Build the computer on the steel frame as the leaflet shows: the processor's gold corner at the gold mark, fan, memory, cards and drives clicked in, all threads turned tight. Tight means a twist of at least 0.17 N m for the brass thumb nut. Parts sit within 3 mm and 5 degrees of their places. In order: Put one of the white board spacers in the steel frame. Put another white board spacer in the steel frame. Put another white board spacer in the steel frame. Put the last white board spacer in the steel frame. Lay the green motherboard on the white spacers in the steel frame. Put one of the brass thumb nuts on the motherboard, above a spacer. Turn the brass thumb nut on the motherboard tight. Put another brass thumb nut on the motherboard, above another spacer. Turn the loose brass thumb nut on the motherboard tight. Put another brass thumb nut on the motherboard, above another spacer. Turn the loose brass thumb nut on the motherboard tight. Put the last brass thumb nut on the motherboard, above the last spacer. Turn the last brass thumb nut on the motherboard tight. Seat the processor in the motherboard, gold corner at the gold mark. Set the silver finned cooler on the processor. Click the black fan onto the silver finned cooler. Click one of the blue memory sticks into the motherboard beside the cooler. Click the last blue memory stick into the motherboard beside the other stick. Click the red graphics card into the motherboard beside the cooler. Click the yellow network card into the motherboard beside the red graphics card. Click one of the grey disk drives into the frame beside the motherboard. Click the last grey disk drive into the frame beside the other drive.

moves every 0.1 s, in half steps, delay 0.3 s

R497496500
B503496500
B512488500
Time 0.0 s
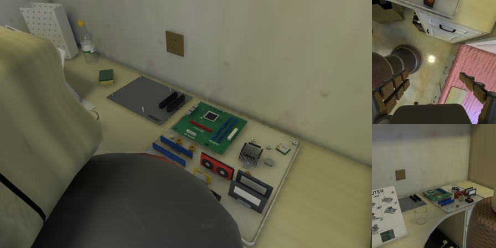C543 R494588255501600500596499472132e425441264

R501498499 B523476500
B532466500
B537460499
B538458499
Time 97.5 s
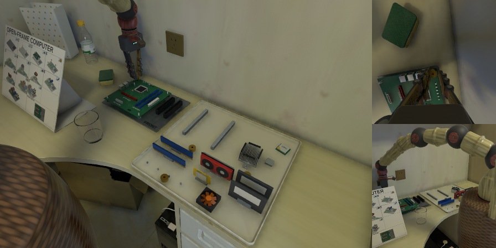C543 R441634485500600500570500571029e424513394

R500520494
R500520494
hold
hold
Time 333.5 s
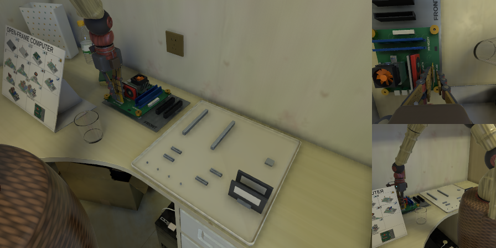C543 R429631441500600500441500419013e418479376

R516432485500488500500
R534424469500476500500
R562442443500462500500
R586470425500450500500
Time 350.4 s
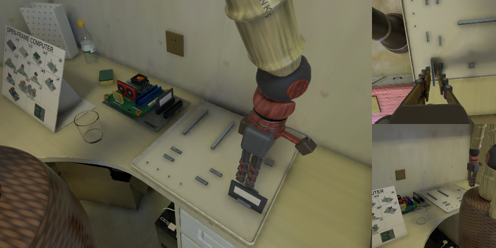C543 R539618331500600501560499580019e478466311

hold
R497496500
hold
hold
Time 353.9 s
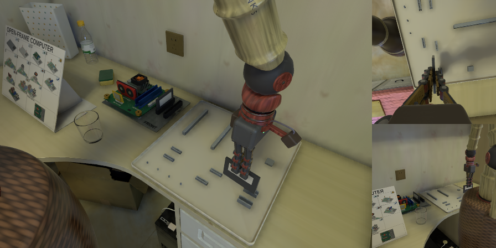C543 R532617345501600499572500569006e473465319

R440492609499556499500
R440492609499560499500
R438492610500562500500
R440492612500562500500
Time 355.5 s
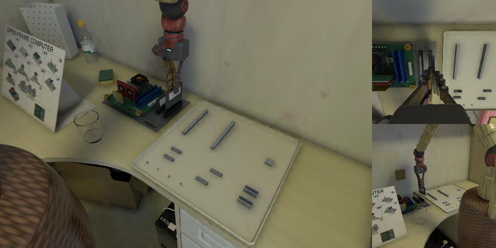C543 R487617430497600495582500443006e449478365

R500502497
hold
hold
hold
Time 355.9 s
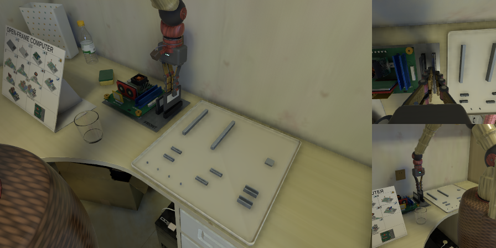C543 R486621431496600495581500441006e450481367

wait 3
R499498496
R499500496499500499500
hold
R499500499
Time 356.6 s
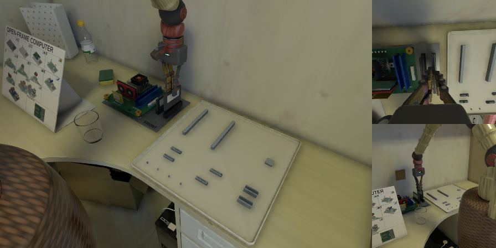C543 R486621431496600495581500441006e450481367

R499504499
R499506499
R500502500501500499500
R500500500503500497500
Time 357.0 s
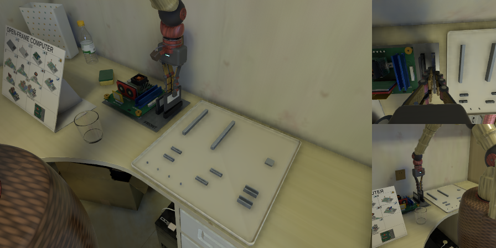C543 R486622431497600495581499441006e450481367

R499502496506500497500
R496504493507500496500
R496506496
R496508496503500497500
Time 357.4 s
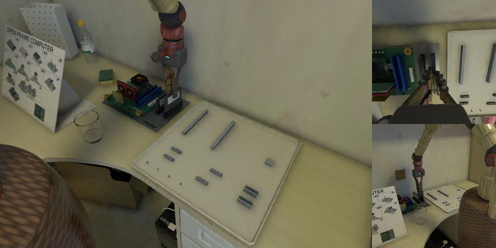C543 R487624431498600495581499441006e450482368

R497510497
R497508497503500497500
R499510496
R499510496
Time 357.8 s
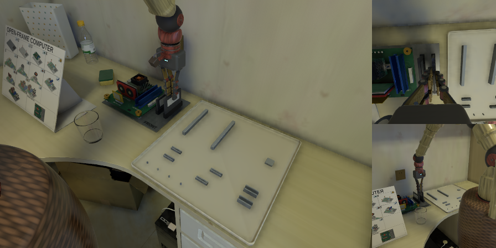C543 R486626431500600499581500441006e449482367

R499512496
R499512496
R497516494
R496518493
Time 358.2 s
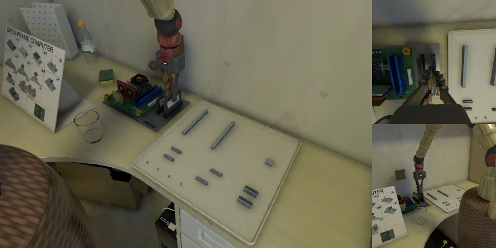C543 R486628430501600500581500441006e449482367

R496518493
R495518491
R495522491
hold
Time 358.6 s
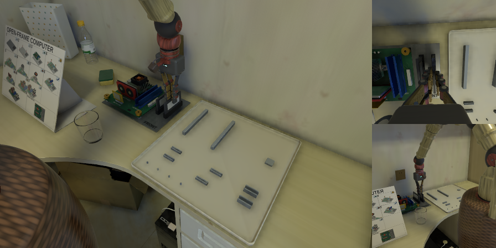C543 R486629430501600501581500441006e450483367

hold
R496514493
R497506494
R499498499
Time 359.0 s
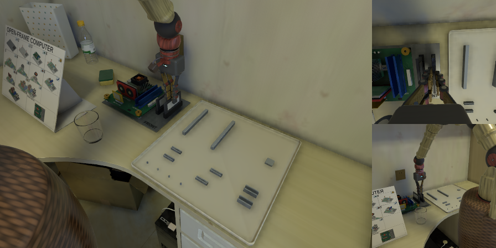C543 R486629430501600501581500441006e450484368

R499492499
hold
R500492500
hold
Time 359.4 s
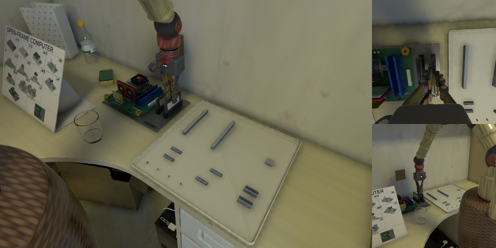C543 R486629430501600501581499441006e449483367

hold
R499494499500500500510
R499498499500500500509
hold
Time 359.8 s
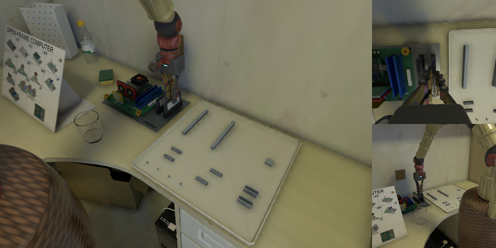C543 R486629430501600500581499441006e449483367

hold
R497498497
hold
hold
hold
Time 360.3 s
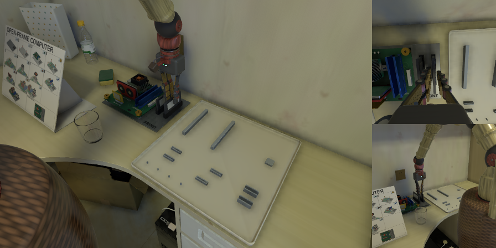C543 R486629431501600500581499441015e449483367

hold
hold
R500498497
hold
R499496496
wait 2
R499480499
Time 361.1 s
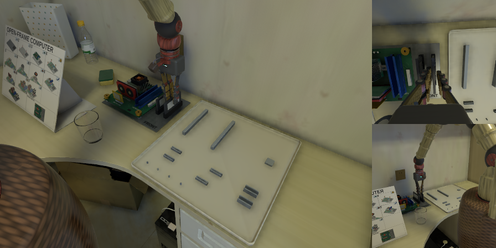C543 R486629430501600500581499441015e450483367

R499460499500500500540
R499436499500500500540
R493422498499500501540
R476412503500500500540
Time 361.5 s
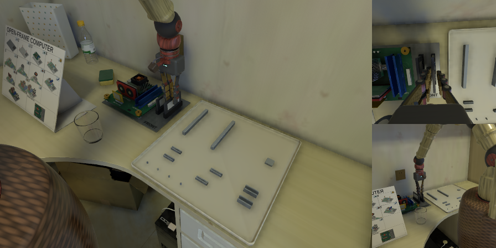C543 R486627430501600500581499441015e449481366

R451412509500500500540
R426430513500500500540
R411454516499500501540
R410474514499500501540
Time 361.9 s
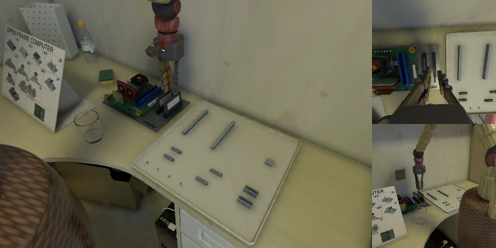C543 R483611430501600501581500441026e443469361

R419480515499500501540
R433484510500500500540
R444486507500500500540
R460490504499500501540
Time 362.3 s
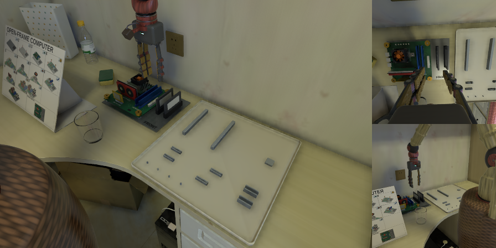C543 R465603434501600500581499441061e433464361

R471490504500500503540
R486492502501498501540
hold
hold
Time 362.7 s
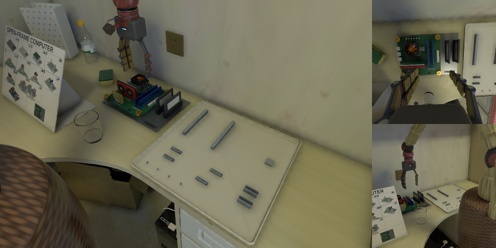C543 R455601436501600500581499441092e429462361

R502498496
hold
hold
hold
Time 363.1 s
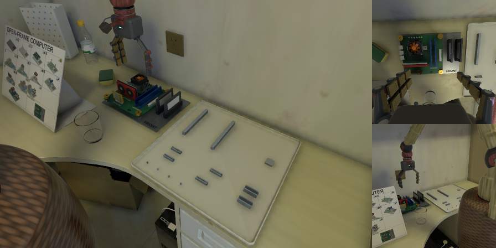C543 R453600436501600500581499442131e428461361

R503496497
hold
hold
hold
hold
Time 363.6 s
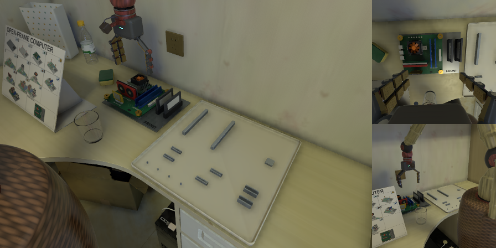C543 R453600436501600500581499442132e428462361

hold
hold
hold
hold
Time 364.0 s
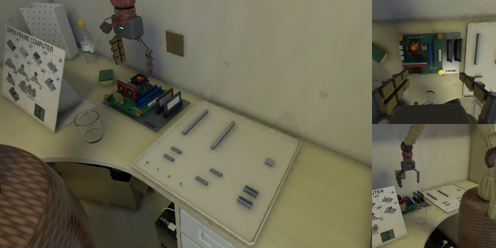C543 R453600436501600500581499442132e428462361

hold
hold
hold
hold
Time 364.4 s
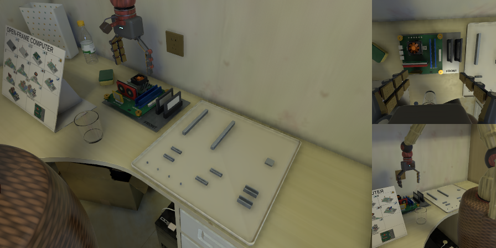C543 R453600436501600500581499442132e428462361

done
